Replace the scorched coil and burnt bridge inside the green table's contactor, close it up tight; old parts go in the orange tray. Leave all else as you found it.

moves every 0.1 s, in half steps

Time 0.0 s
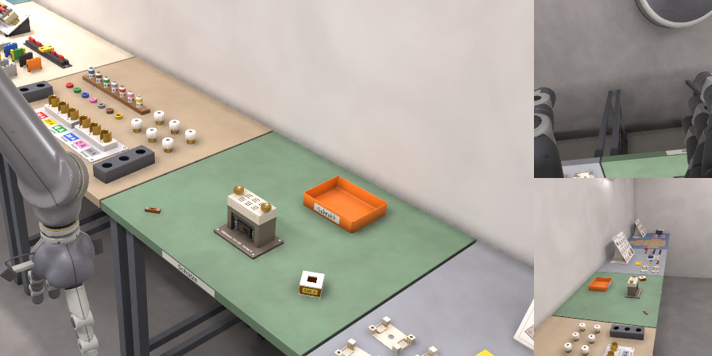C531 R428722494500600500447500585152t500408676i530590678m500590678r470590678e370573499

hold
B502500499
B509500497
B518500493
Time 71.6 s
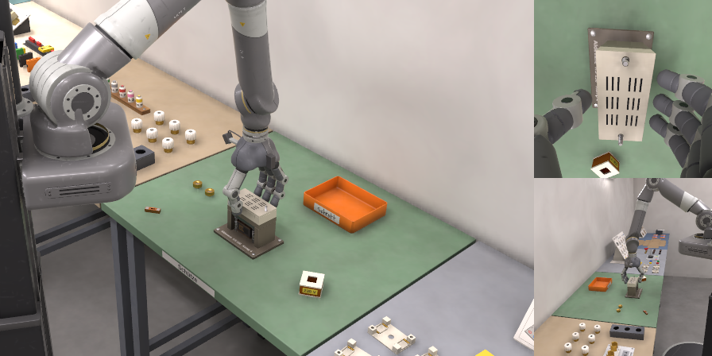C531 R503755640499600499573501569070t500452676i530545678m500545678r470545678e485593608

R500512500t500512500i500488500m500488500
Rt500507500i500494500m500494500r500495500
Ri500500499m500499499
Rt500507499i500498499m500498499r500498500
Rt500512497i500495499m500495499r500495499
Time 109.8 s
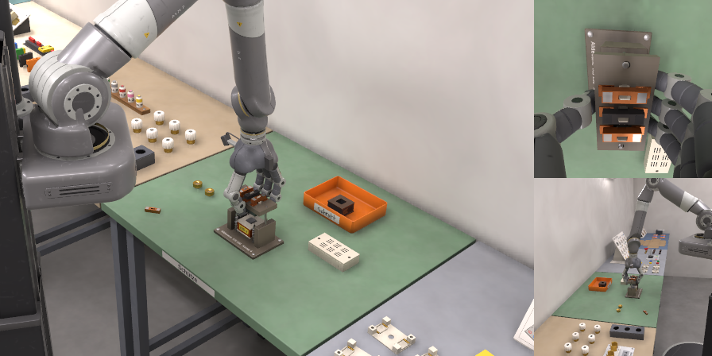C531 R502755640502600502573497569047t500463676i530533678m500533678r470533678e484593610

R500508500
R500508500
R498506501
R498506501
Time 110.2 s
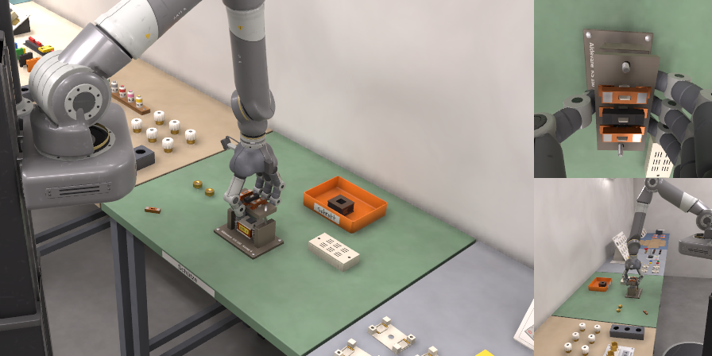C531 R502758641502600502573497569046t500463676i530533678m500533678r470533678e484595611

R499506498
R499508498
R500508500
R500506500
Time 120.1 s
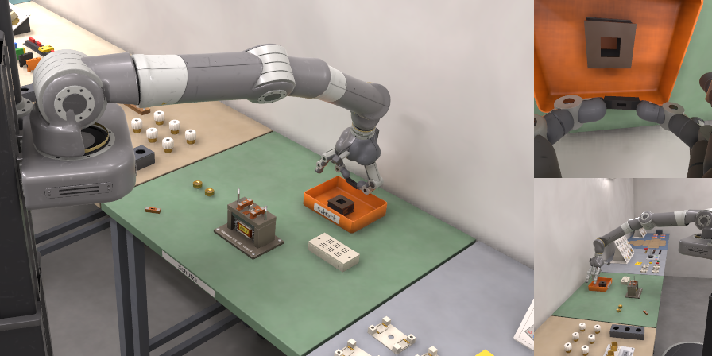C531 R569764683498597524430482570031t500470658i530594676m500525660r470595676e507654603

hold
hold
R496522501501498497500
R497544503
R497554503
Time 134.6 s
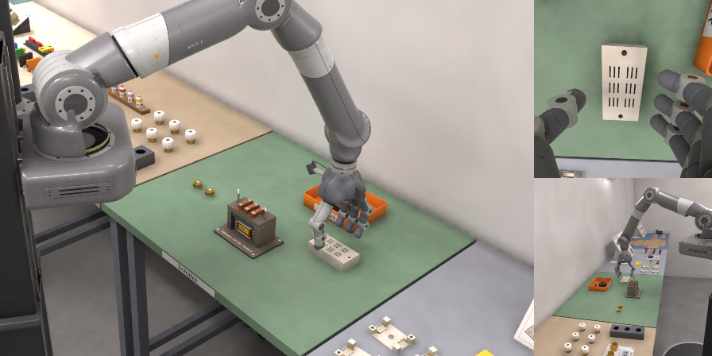C531 R553763623500600500572500569079t500445676i530547678m500547678r470547678e503613597

R500502500t500505500
R500520500i500499500m500499500r500499500
R498542501i500501500m500501500r500501500
R497552499
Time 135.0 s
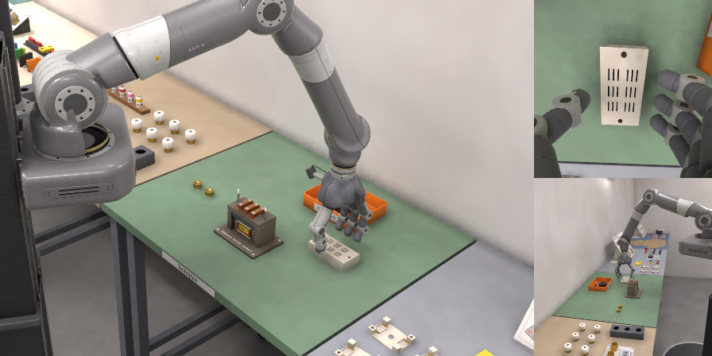C531 R553767623500600500572500569075t500449676i530547678m500547678r470547678e504617598

R499550498t500503500i500497500m500497500r500497500
R500532500t500511500i500488500m500488500r500488500
R498514501t500512500i500488500m500488500r500488500
R500502500t500512500i500489500m500489500r500489500
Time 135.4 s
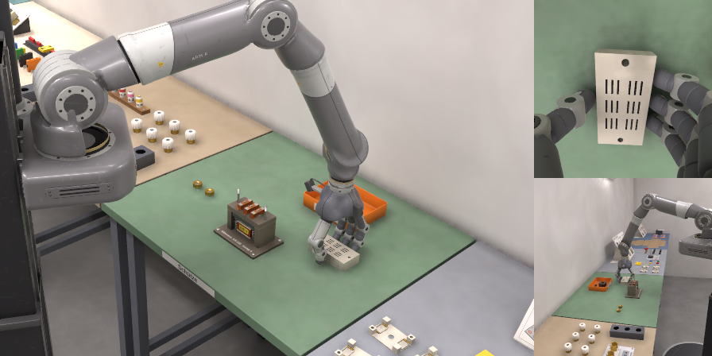C531 R553775623500600500572500569059t500457676i530539678m500539678r470539678e505623599

Rt500505500i500495500m500495500r500495500
R500500500t500502499i500499499m500499499r500499499
Rt500508498i500497499m500497499r500497499
R500498500t500513497i500495499m500495499r500495499
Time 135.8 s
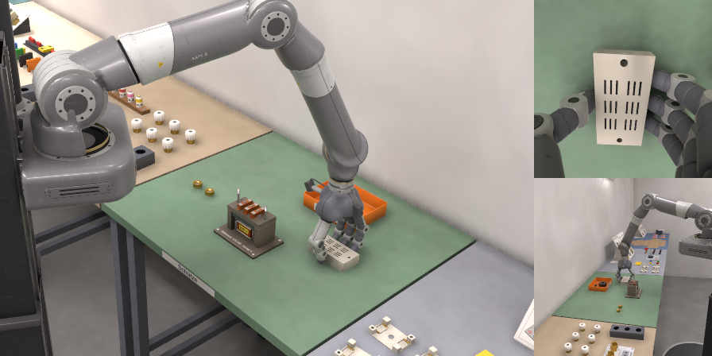C531 R553775623500600500572500569054t500459676i530537678m500537678r470537678e505623599

R500484500t500514497i500493499m500493499r500493499
R500462500
R498436501i500492499m500492499r500492499
R492416501
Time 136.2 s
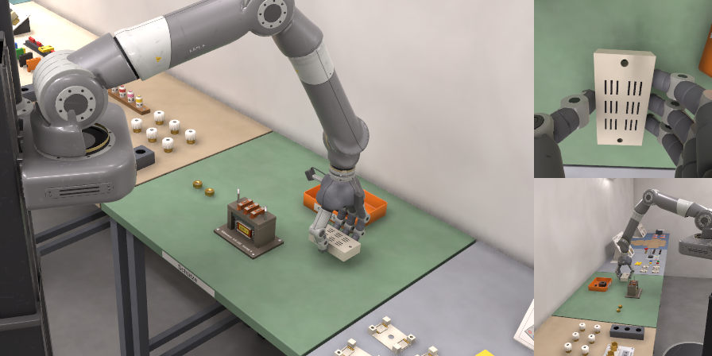C531 R553765623500600500572500569053t500460676i530536678m500536678r470536678e504616598

R469412508
R441418520
R417432528
R401446533
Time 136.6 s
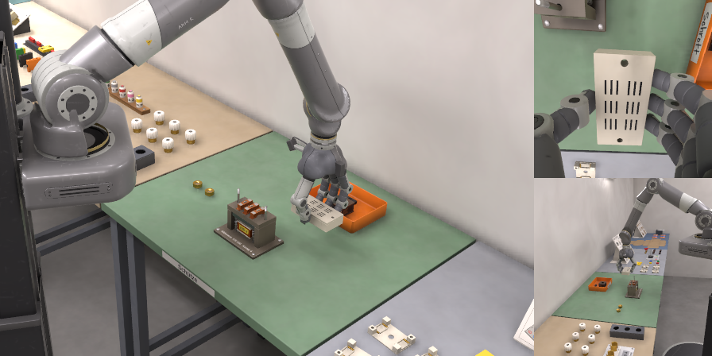C531 R538748628501600500572499569053t500460676i530536678m500536678r470536678e494598599

R396454535
R398454534
R395454533
R397458533
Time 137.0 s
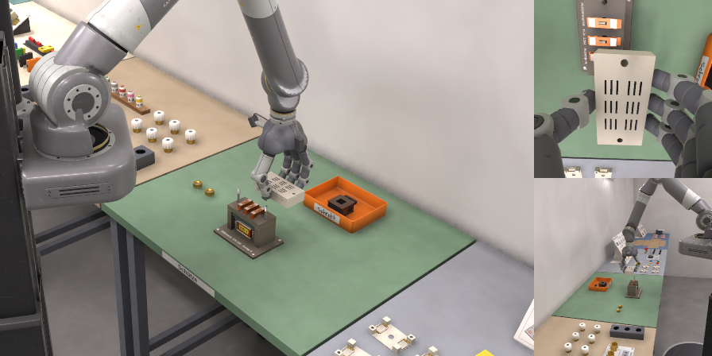C531 R515738636501600500572499569053t500460676i530536678m500536678r470536678e479584604

R411484530
R430516524
R460534513
R487536504
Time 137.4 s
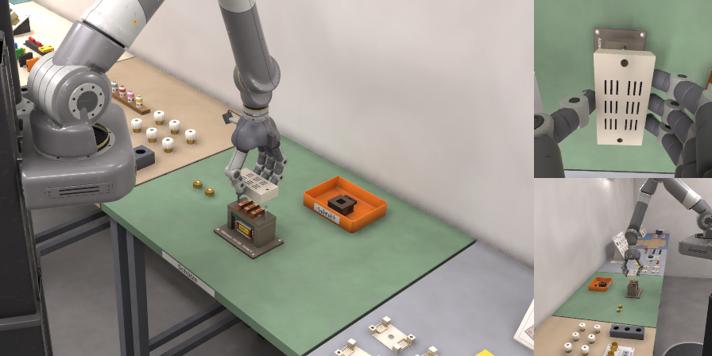C531 R502742641500600500572500569053t500460676i530536678m500536678r470536678e472582610

R499524498
hold
hold
hold
R500500500
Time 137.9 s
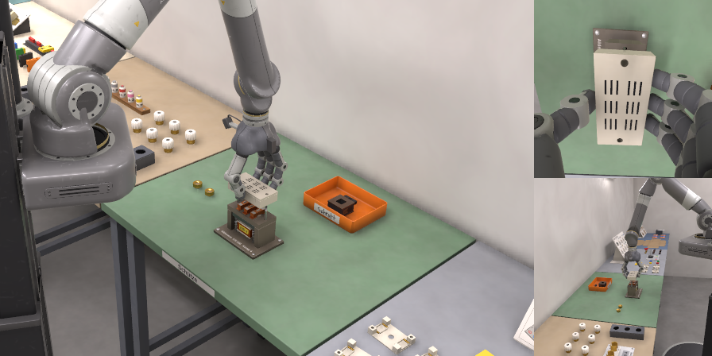C531 R503744640500600500572500569053t500460676i530536678m500536678r470536678e474584611

R498502501502502499500
R498504501503502497500
R498508501
R500510500
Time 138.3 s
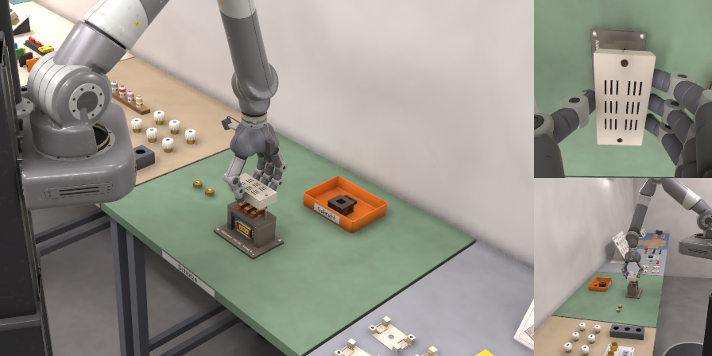C531 R502745641501600501573498569053t500460676i530536678m500536678r470536678e474585612

R500510500
R500508500
R500508500
R500510500
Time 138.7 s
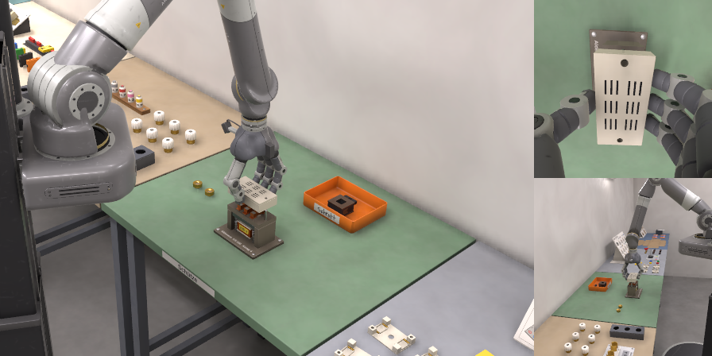C531 R502747641501600501573498569053t500460676i530536678m500536678r470536678e475587613

R500510500
R500508500
R500508500
R500510500
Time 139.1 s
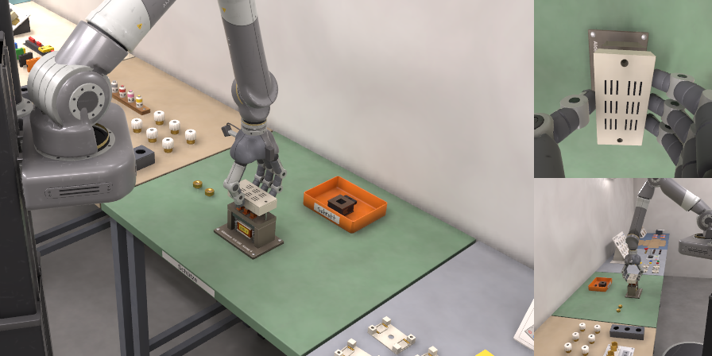C531 R502749641501600501573498569053t500460676i530536678m500536678r470536678e476588614

R500510500
R500508500
R500508500
R499508498
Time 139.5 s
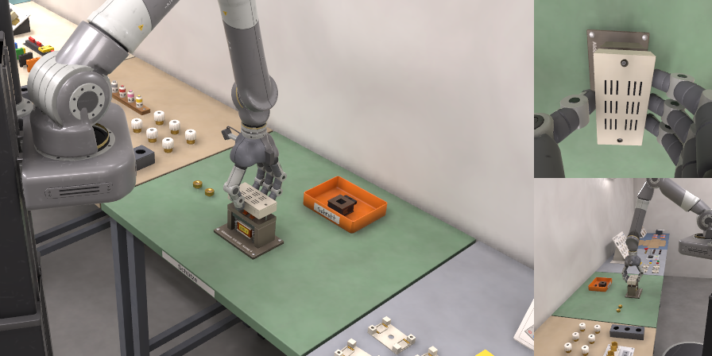C531 R502752641501600501573498569053t500460676i530536678m500536678r470536678e477590615

R499510498
R500510500
R500510500
R500508500
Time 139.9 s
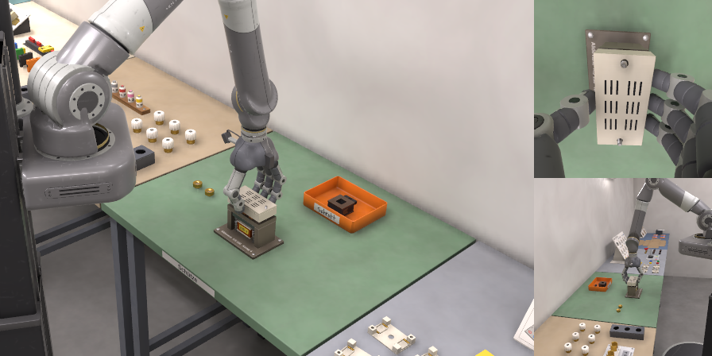C531 R502754641501600501573498569053t500460676i530536678m500536678r470536678e478592616

R500508500
R500508500
R499506498
hold
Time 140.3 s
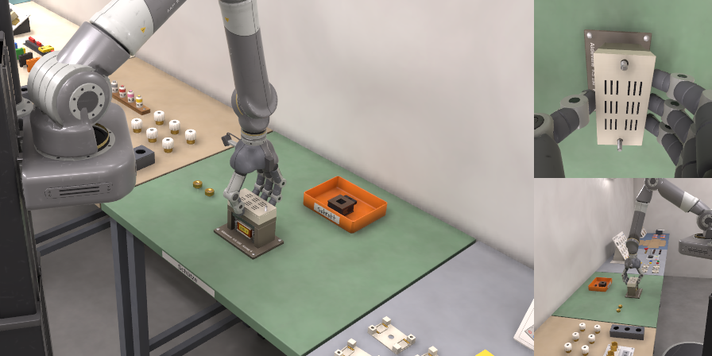C531 R502756641501600501573498569053t500460676i530536678m500536678r470536678e478593617

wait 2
Rt500507499i500496499m500496499r500496499
R500500500t500501500i500499500m500499500r500499500
Rt500499500i500501500m500501500r500501500
R500496500t500498500i500503500m500503500r500503500
R500480500t500497500i500504500m500504500r500504500
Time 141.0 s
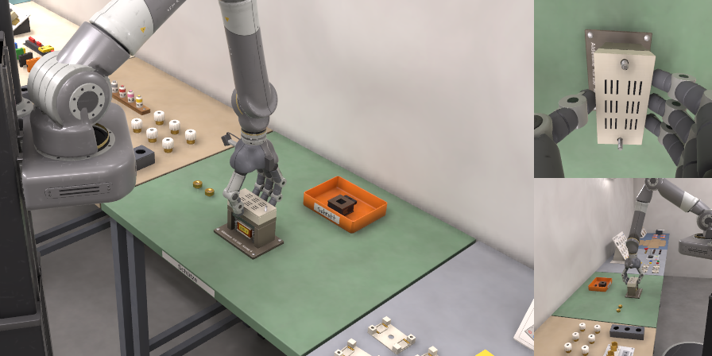C531 R502755641501600501573498569058t500458676i530539678m500539679r470538678e478593616

R497460503t500501500i500495500m500495500r500495500
R489442516500502500500t500501500i500494500
R476438535498506501500t500501500
R457470567498512501500t500501500i500499500m500499500r500499500
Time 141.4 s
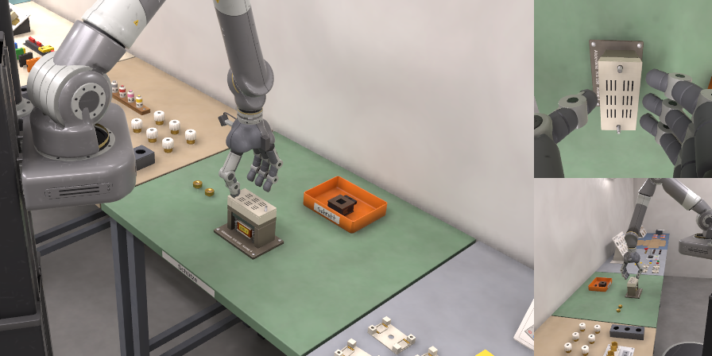C531 R499743646501600501575498566052t500458676i530534678m500534678r470533678e471585615

R438508593498516501500t500507499i500497499m500497499r500497499
R432526605499516503500t500503500i500497500m500497500r500497500
R432528605501516502500t500505500i500497500
R431528601500516500500t500504500
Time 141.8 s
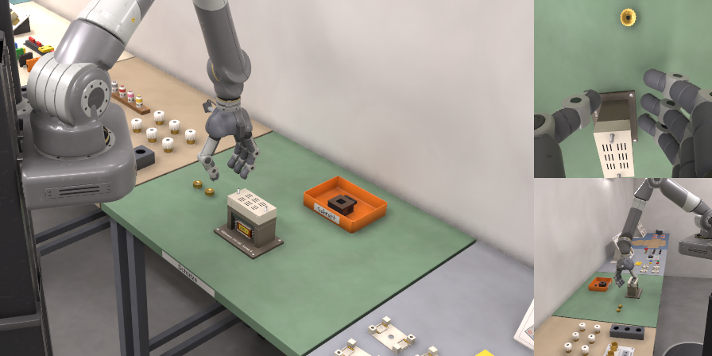C531 R484749669500600500583500556045t500462676i530531678m500531678r470531678e460590629

R434530598500516500500t500504500
R446546584500512500500t500501500i500499500m500499500r500499500
R461560560502508499500t500505499i500497499m500497499r500497499
R480558530502506499500t500503500i500500499m500500499r500500499
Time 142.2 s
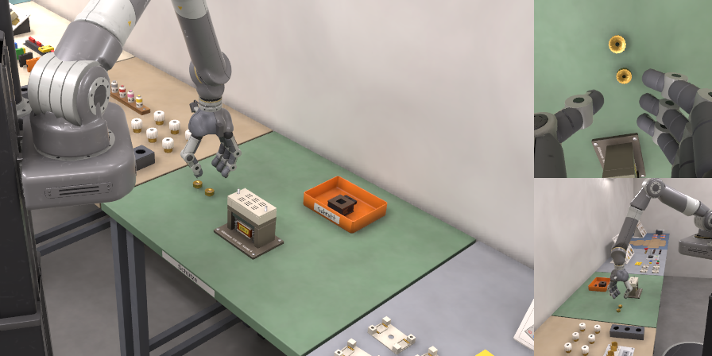C531 R473760686500600499588500548040t500466675i530529678m500529678r470529678e450602643

R496546508t500504499i500499499m500498499r500498499
R502524499t500500501i500502501m500501501r500502501
R501506497i500501501m500501501r500501501
hold
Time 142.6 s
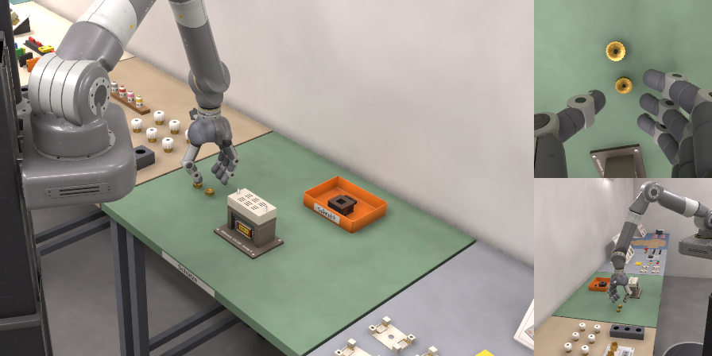C531 R473764686500600500588500548040t500467676i530531678m500530678r470530678e450608646

hold
R502520499
R502542499501500502500
R500548500
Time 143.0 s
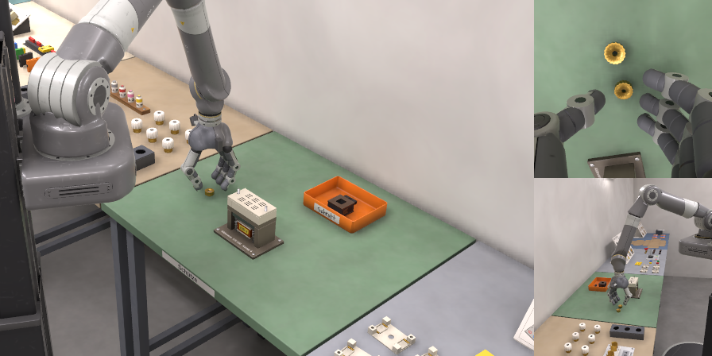C531 R473770686499600500588501548040t500467676i530530678m500530678r470530678e452611647

R500542500t500505500i500496500m500495500r500495500
R497528499t500513500i500488500m500487500r500487500
R499514498i500488500m500487500r500487500
Rt500512500i500488500m500493500r500493500
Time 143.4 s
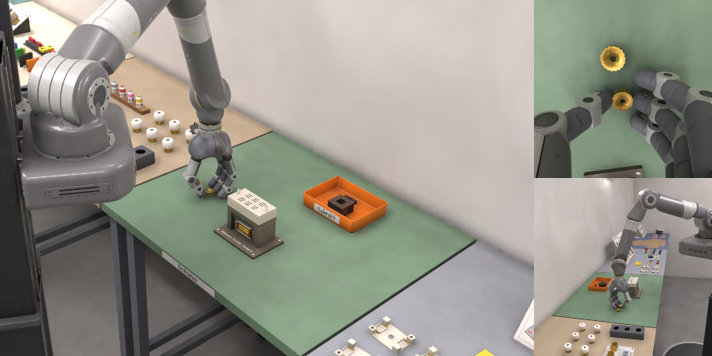C531 R473775686500600500588500548022t500476677i530520678m500521679r470519679e453617648

Rt500502499i500500499m500498499r500500499
Rt500504498i500501499m500497498r500500499
Rt500506497m500494498r500499499
R500498500t500506497i500500499m500495498
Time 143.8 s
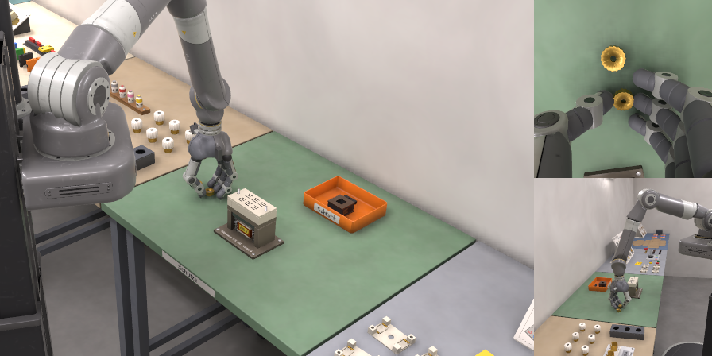C531 R473775686499600500588500548021t500477676i530519677m500522678r470518678e453617648

R499482498t500507497i500497499m500492498r500497499
R499460498
R500432500500498500500
R503412497500494500500
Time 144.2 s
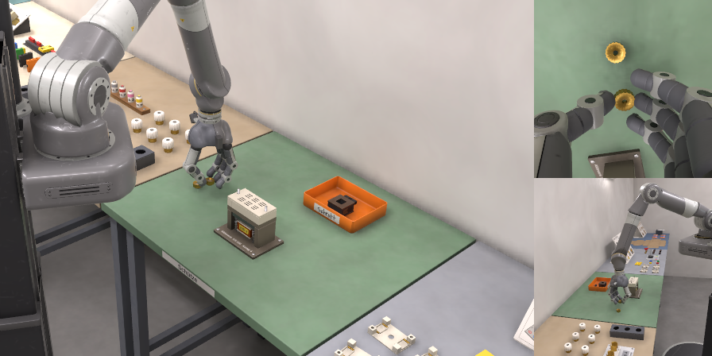C531 R473764686500600501587500549021t500479675i530517677m500523679r470516677e452610646

R514410480500472500500
R526418459500446500500
R540442444498426501500
R546464436498414501500
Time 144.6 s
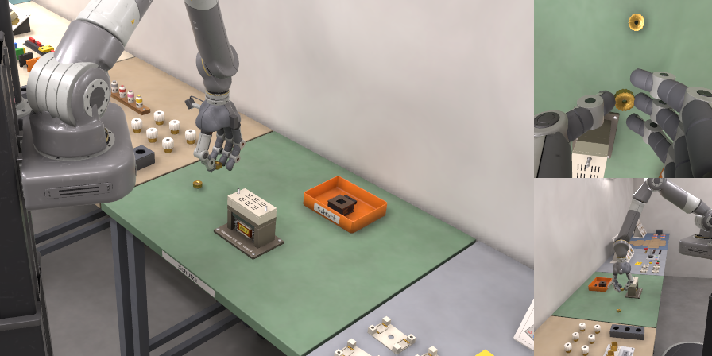C531 R480749676500600501557500582021t500479675i530516676m500523679r470516677e457594634

R547476433500408500500
R547478433500406500500
R549476433498406501500
R549476433498406501500
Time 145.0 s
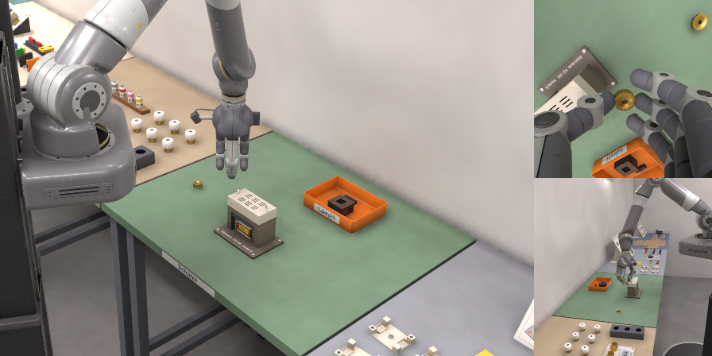C531 R490743661500600500487500599021t500479675i530516676m500523679r470516677e470588619

R547478433500408500500t500504499m500490497
R547476433500408500500
R547476433500406500500
R547478433500406500500
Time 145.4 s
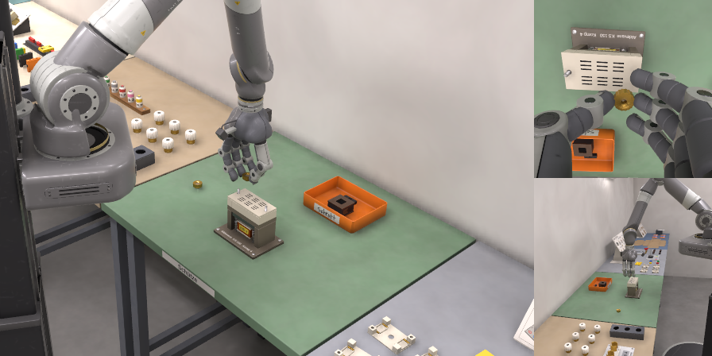C531 R501738646500600501425499566021t500478675i530516676m500522679r470516677e481584601

R546478436500410500500
R545482439498412501500
R538504445499422498500
R531530456500438500500
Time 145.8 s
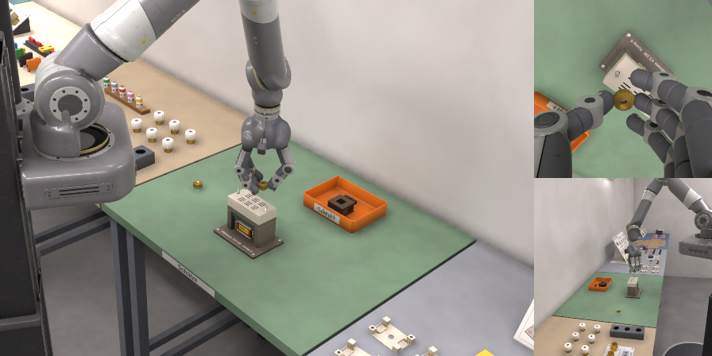C531 R510737633500600501400500509021t500478675i530516676m500522679r470516677e488584585

R517542475500464500500
R508540491500486500500
R500524500
hold
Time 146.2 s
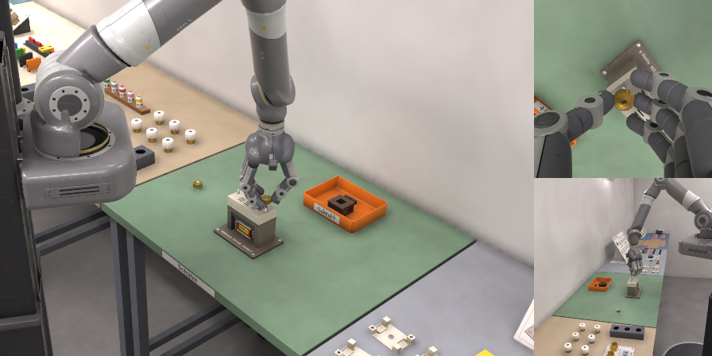C531 R511744631500600501400500497021t500478675i530516676m500522679r470516677e493590584

hold
hold
hold
R500502500
R499504498497500499500
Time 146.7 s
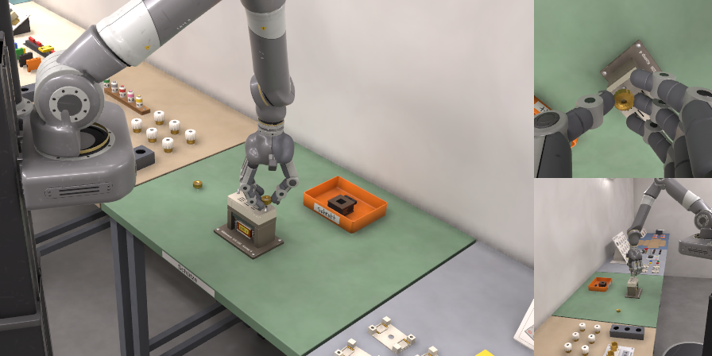C531 R511744631500600500400500498021t500478675i530516676m500522679r470516677e493590585

R499506498
R500506500
R500508500
R500508500
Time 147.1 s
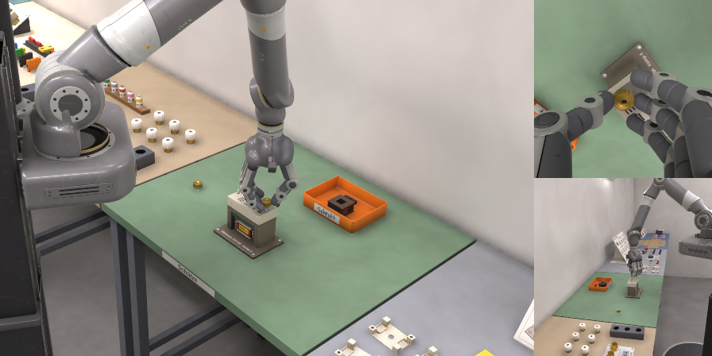C531 R511746631500600499400500498021t500478675i530516676m500522679r470516677e493590586

R500508500
R500508500
R500508500
R499508498
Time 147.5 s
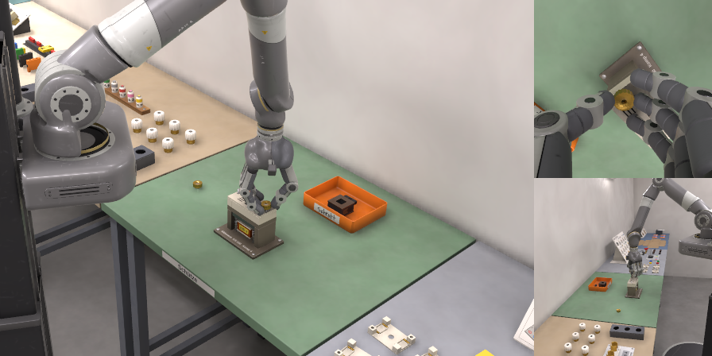C531 R511748631500600499400500497021t500478675i530516676m500522679r470516677e494592587

R499506498
R500504500
hold
hold
R499502498500524500500t500507498m500490497r500498500
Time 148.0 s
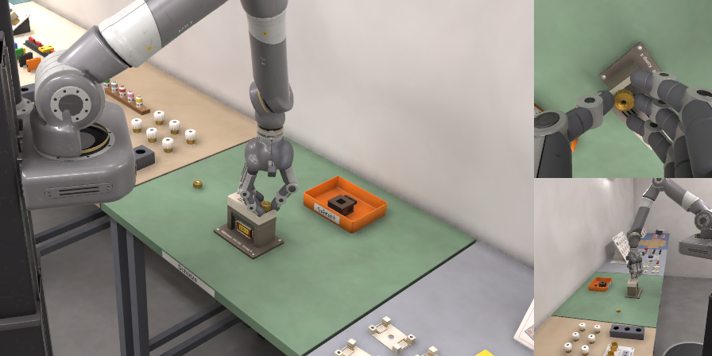C531 R511748631500600499400500497021t500478676i530516676m500522679r470516677e494592588

R499502498502570499500i500499500
R497500499502604499500e476488535
R497500499500616500500m500489497
R497502499500618500500t500508498
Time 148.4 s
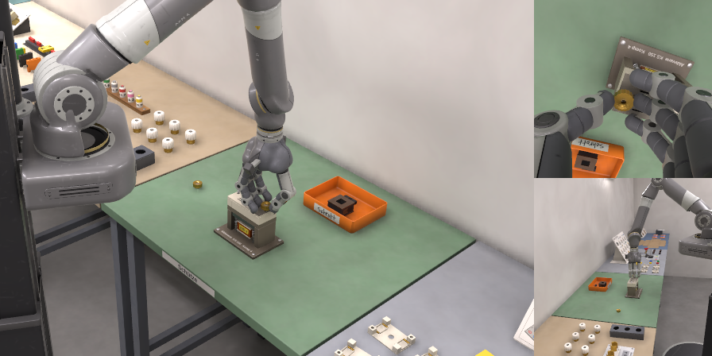C531 R511748631500600500421500562020t500478676i530516676m500521678r470514677e490590594

R498502501500616500500
R498500501500616500500
R498502501500616500500
R498502501500616500500
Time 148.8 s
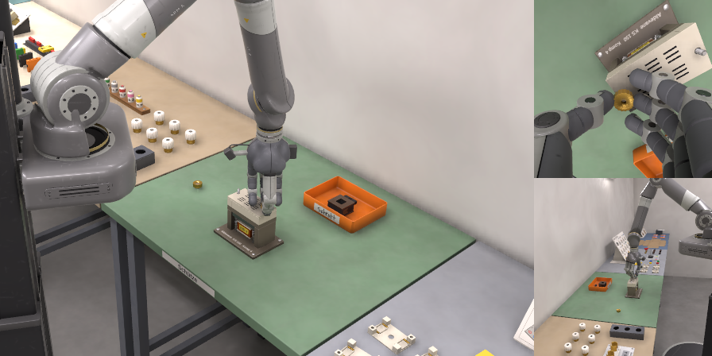C531 R511749631500600500500500600020t500478676i530516676m500521679r470514677e485589602

R499502503500616500500
R499502503500614500500
R499502503500614500500
R501502502500616500500
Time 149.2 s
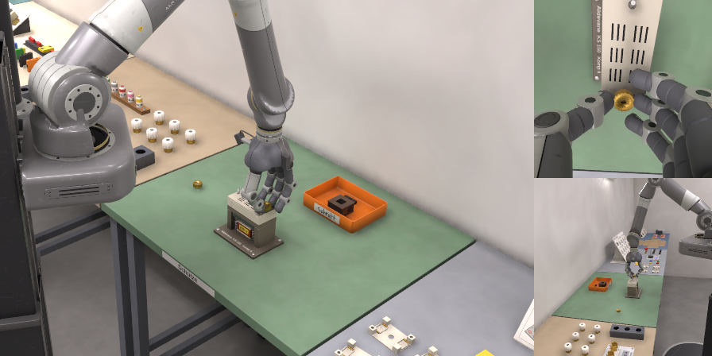C531 R511749631500600500578500562020t500478676i530516676m500521679r470514677e480588609

R501502502500616500500
R501502502500614500500
R501502502500614500500
R503502501500616500500
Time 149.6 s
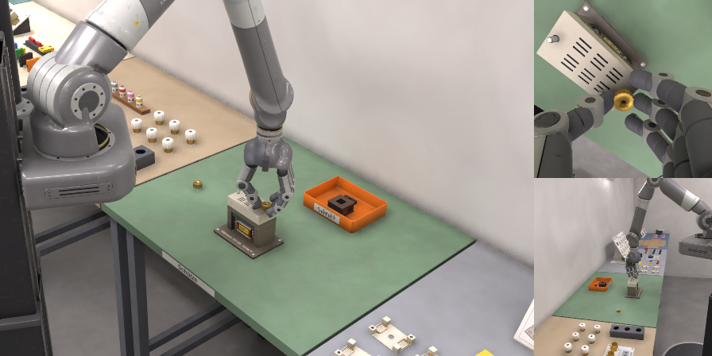C531 R511749631500600500598500478020t500478676i530516676m500521679r470514677e474589616

R503502501500616500500
R503502501500616500500e465514546
R503502501500614500500
R502502499500614500500
